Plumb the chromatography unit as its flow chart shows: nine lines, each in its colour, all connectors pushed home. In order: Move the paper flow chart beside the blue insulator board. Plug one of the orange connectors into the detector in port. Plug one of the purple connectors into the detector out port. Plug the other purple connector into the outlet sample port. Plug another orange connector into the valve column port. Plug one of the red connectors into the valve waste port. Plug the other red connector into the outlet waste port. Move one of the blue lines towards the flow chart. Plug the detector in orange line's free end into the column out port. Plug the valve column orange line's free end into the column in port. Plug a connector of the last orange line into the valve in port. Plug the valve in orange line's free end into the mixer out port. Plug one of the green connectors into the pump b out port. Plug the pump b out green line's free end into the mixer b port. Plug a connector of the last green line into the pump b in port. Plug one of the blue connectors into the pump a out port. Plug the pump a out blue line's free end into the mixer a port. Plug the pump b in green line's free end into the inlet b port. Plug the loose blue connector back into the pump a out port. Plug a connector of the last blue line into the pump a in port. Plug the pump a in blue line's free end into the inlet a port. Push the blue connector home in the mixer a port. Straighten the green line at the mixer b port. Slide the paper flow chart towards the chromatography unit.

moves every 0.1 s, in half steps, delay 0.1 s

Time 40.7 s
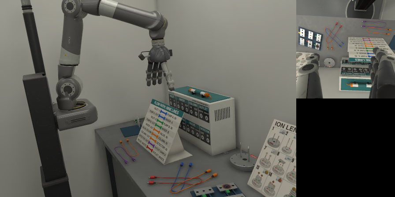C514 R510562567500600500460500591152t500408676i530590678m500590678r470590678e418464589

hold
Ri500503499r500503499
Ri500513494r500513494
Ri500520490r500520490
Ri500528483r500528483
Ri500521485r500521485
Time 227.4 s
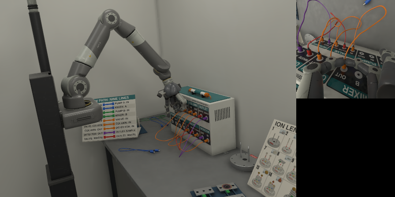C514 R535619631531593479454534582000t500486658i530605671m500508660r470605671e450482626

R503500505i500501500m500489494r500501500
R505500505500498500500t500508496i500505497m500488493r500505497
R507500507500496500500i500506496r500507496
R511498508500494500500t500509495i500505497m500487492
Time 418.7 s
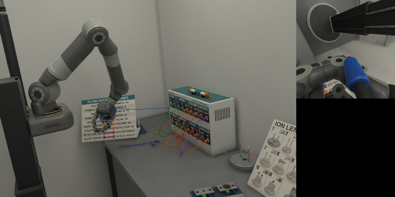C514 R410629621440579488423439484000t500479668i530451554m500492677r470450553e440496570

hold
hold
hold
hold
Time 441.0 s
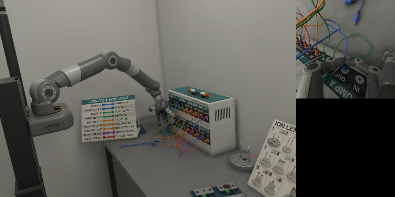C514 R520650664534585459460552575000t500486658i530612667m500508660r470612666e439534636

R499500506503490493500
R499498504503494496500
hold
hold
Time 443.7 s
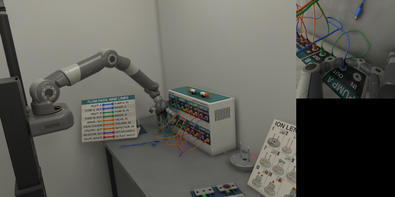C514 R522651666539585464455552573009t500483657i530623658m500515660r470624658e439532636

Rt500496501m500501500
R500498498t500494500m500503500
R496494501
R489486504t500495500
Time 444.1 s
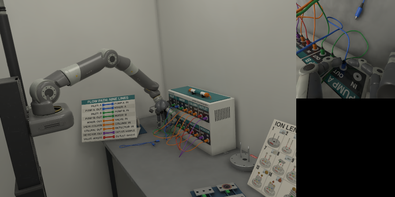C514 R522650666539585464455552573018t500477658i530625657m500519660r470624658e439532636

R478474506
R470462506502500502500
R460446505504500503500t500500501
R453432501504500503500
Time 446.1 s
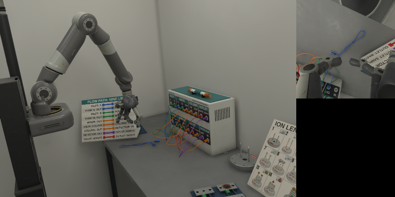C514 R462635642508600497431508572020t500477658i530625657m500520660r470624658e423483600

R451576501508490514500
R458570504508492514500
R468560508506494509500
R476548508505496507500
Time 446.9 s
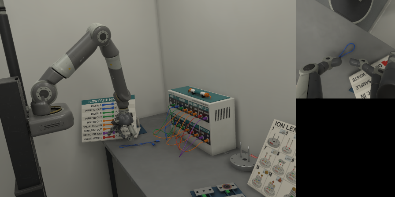C514 R449658644495600504425494566020t500477658i530625657m500520660r470624658e438498604

R500500500
hold
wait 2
R495504495t500500499m500498499
R490510490t500503499i500498502m500495498r500499500
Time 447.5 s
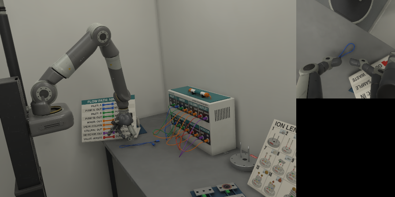C514 R449658644495600504425494566020t500477658i530625657m500520660r470624658e438498604

R486520487500502502500t500500499i500499500m500498499r500501499
R488530488t500503498i500498502m500495498r500499500
R492536490t500501500i500501499m500500501r500504496
R495536495t500503499i500501499m500496499r500502498
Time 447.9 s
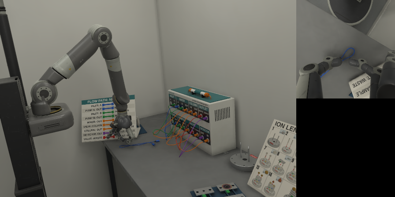C514 R446662641494600504426493567015t500479657i530621660m500517659r470620661e439501606

R496530497t500500501i500503497m500500501r500505495
R498522498t500500501i500503497m500502501r500503497
R500510500t500500501i500505496
Rm500502501r500506494
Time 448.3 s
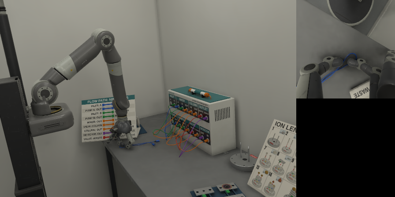C514 R445669640494600504426493567012t500480657i530621660m500515659r470619662e441505611

R500502500i500503497
Rt500504501m500496501
Rt500505501m500495500
Rm500495500
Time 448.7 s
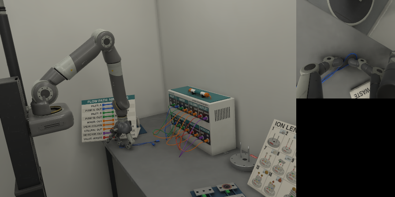C514 R445669640495600504426493567012t500481657i530625657m500517660r470619662e440506611

Rt500504501m500495500r500506495
Rt500503500m500495500
Rt500503500m500495500
Rt500504500m500495500
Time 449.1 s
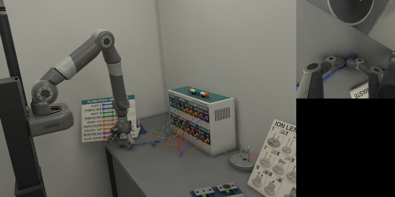C514 R445669640495600504426493567001t500486658i530625657m500510660r470622659e440506611

Rm500495500
Rt500504500m500495499
Rt500504500m500495499
Rt500501499m500497498
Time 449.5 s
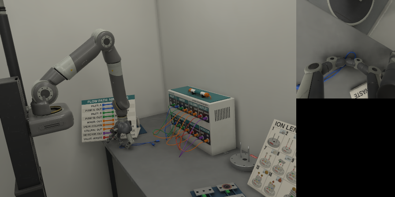C514 R445669640495600504426493567000t500488658i530625657m500507661r470625657e440505611

Rt500503497i500496504m500492495r500498502
R495500495t500506496i500493506m500488492r500494505
R494498489t500508496i500493506m500486492r500490508
R492494478i500492506
R490490468i500492506r500492506
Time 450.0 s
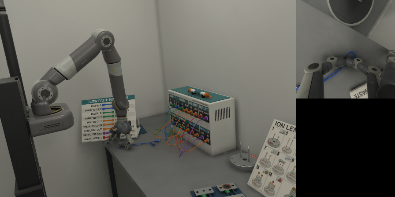C514 R445669639495600504426493567000t500489658i530619662m500507661r470619662e440505611

R489488453i500492506r500492505
R491488441500498500500i500492505r500492505
R495492432500496500500i500492505r500492505
R500494427500496500500i500492505r500492505
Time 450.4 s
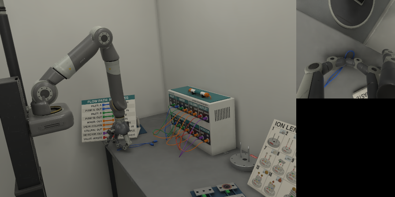C514 R442667629495600504425493566000t500489658i530610668m500507662r470609669e439501607

R507498424500494500500i500492505r500492505
R513500423500492500500r500494503
R519502424500492500500
R525504425500492500500r500498501
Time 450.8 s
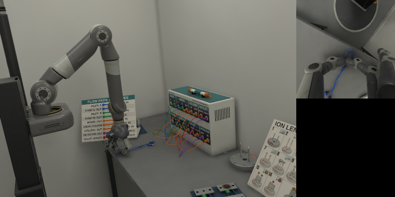C514 R444666613495600504422493562000t500489658i530601674m500507662r470600674e441499596

R527504426500492500500r500497501
R529504426498492500500
R527504432498492500500r500497501
R524504439500492500500
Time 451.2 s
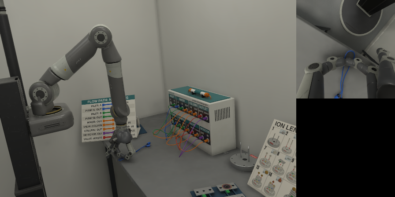C514 R449667596494600504418493557000t500489658i530599675m500507662r470596676e444501579

R520504451500492500500
R516502460500494500500
R513502474
R507502483500498500500
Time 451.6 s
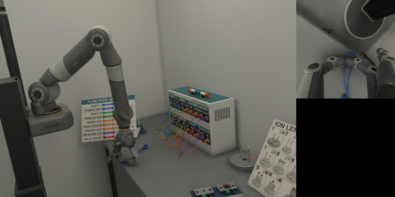C514 R454668585494600504415493552000t500489658i530599675m500507662r470596675e445502564

hold
Rt500507496m500488492
Rt500504497m500491494r500497501
Rt500504498m500492496r500498501
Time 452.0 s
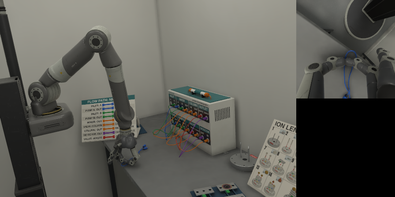C514 R455668583493600504415492551000t500489658i530599675m500507662r470597675e445503561

Ri500501499r500500501
Rt500505497m500491494
R502500500498498498500t500504497i500500499m500492495
R502500500498494498500i500499500r500501499
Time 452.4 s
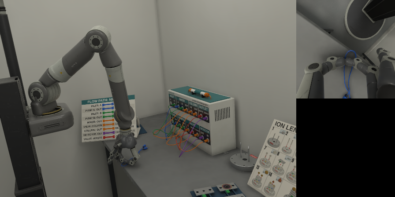C514 R455668583494600504415492551000t500488659i530600674m500507662r470597676e445503561

R500500498498488500500i500497501r500501499
R501500496498480500500i500497501
R503500494500472500500r500499500
R505500495500462500500t500505497m500491494r500498501
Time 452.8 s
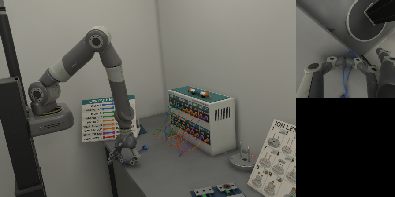C514 R455668582494600503410493543000t500488658i530597675m500507662r470598675e445503561

R504500491500454500500t500506496i500499501m500490493r500498501
R506500491500450498500t500507496m500489493r500498501
R506500491500448498500m500487492
R505500493500446498500t500508495m500486491
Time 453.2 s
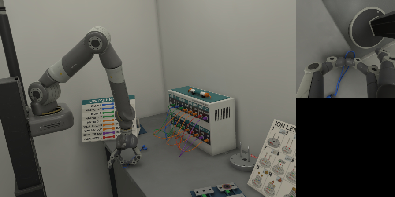C514 R456668581494600501401493511000t500488658i530596676m500507662r470596676e444504557

R506500491500446498500i500499500
R506500491498446500500r500499500
R506498491498448500500
R505498493500452500500
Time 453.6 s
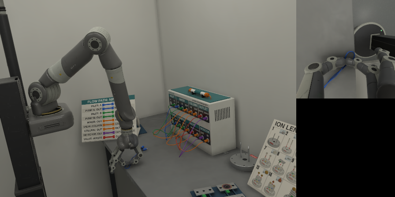C514 R457668579494600498405494469000t500488658i530594676m500506662r470595676e444505555

R503500493500458500500
R503500494500466498500
R503500496500476498500
R502500498500484500500
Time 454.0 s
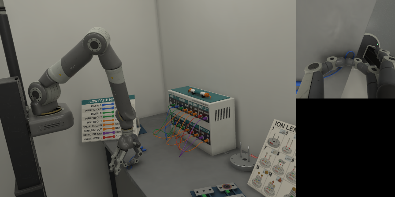C514 R458668577496600497420495440000t500488658i530594676m500506662r470594676e444505554

R500500498500492500500
hold
R500500500500500500500
hold
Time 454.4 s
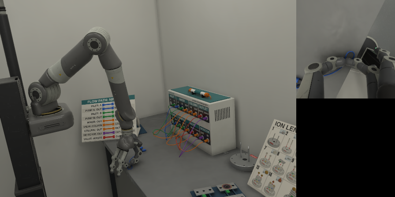C514 R458668577496600497425495434000t500488658i530594676m500506662r470594676e444505554

hold
Rt500507496i500502499m500488492r500502499
Rt500500497i500513494m500498495r500513494
Rt500492500i500522487m500509498r500525485
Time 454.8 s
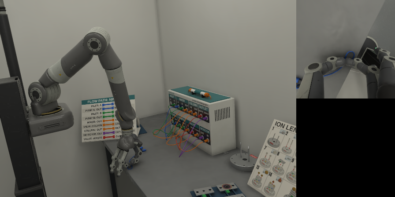C514 R459668577496600496425495434000t500488658i530596676m500507661r470596676e444505554

Rt500489500i500519488m500514499r500520488
Rt500489502i500516489m500513501r500516489
Rt500494501i500511491r500510492
Rt500498500i500507494
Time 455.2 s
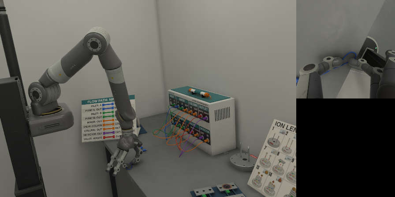C514 R459668577496600496425495434018t500478658i530620661m500519660r470621660e444505554

hold
Ri500503497
hold
R500496500
R500490502i500503497
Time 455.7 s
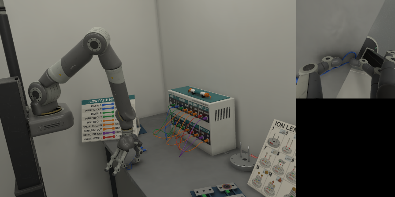C514 R459668577496600496425495434020t500477658i530620661m500521660r470625657e444505554

R501484506502502502500
R503480515501506504500i500503497
R505478525501512504500i500506495
R507476538503516505500
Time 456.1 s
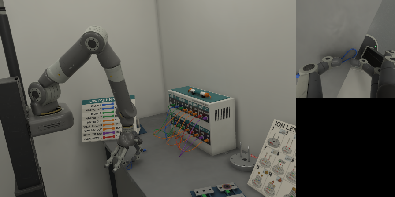C514 R459664579494600497423494436020t500477658i530618663m500521660r470625657e442503552

R511478551505520505500i500505496
R513484562505526505500i500503497
R515492570506528503500
R518496577507528503500
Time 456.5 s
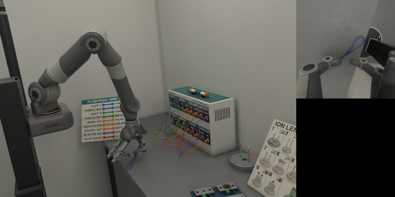C514 R461660591491600502413493451020t500477658i530624658m500521660r470625657e442503552

R517496579509530504500
R516498576507530503500
R516500574508528502500
R517500571508526502500
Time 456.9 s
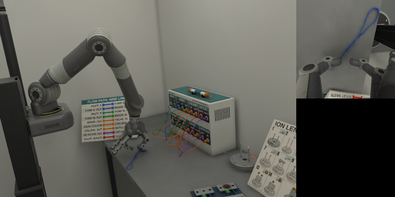C514 R465659609489599509405493471020t500477658i530625657m500521660r470625657e446506557

R513498562508524502500
R511498549506520499500
R507498536504514499500
R506498524504508499500
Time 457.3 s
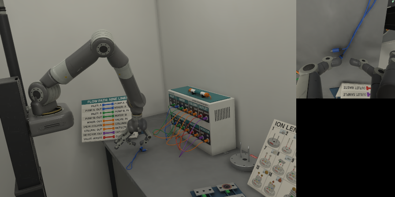C514 R468659621491598515401493488020t500477658i530625657m500521660r470625657e448508562

R504500511502504500500
R502500502
hold
hold
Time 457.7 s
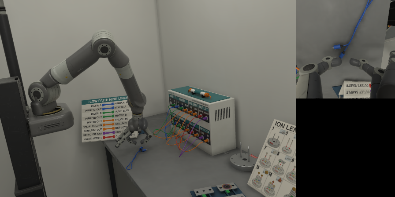C514 R469659624491598517401493491020t500477658i530625657m500521660r470625657e449509564

R498506498500498500500t500499500
R499514494500496500500
R501524494500494500500
R501530494500494500500
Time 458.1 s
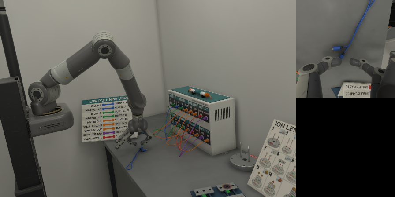C514 R468661623491598516401493489021t500477658i530625657m500521660r470625657e450510564

R501532496
R500530498
R500524500
R498516500
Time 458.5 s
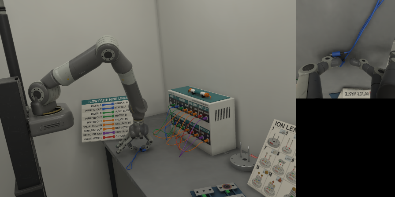C514 R469668622490598516401493487021t500477658i530625657m500521660r470625657e453515565

R500508500
hold
hold
R498502500500500500500t500503501m500495500
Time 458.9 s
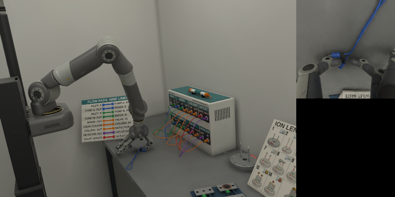C514 R469669623491598516401493486021t500477657i530625657m500521660r470625657e453516566

Rt500504501
Rm500495500
R498502500t500504501m500495500
Rm500495500
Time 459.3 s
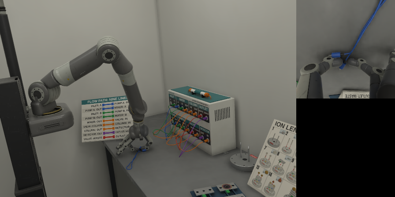C514 R469669622491598516401493486012t500480657i530625657m500516660r470625657e453516566

Rt500503501m500495500
Rt500504500m500495500
Rt500504500m500494500
Rt500504500
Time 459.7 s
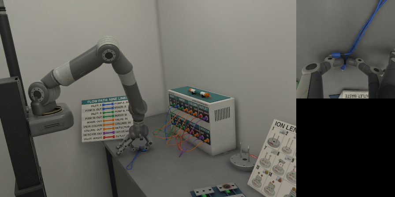C514 R469669622491598516401493486003t500484658i530625657m500510661r470625657e453516566

Rt500504500
Rt500501499i500499501m500496498r500499500
Rt500502498i500495504m500494496r500497503
Rt500502498i500493506m500494496r500496504
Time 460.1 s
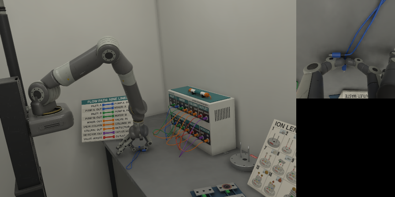C514 R469669622491598516401493486000t500486658i530624657m500508661r470624658e453516566

Rt500503499i500492506m500494497r500493506
Rt500504499i500492506m500493497
Rt500504498i500492506m500493496r500495504
Rt500505498i500493505m500492496r500494504
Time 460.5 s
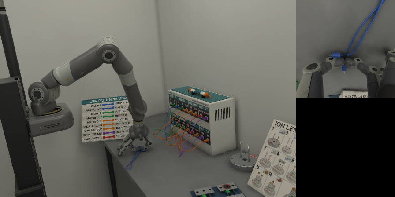C514 R469669622491598516401493486000t500486657i530615664m500506660r470617663e453516566

R500500500i500492505m500491495r500494504
R500496502t500506497i500492505r500493504
R499490504i500492505m500490494r500492505
R497476507500504498500t500507496i500492505m500489493r500492505
